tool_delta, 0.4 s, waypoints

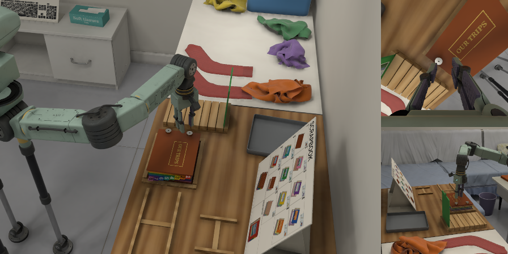R -3 1072 1186, 4 100 -2, -85 2 -53, 33. Base. Camera 1191, 1 68 74, 100 -1 0

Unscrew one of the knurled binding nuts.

R503486516497497569500 B500500500
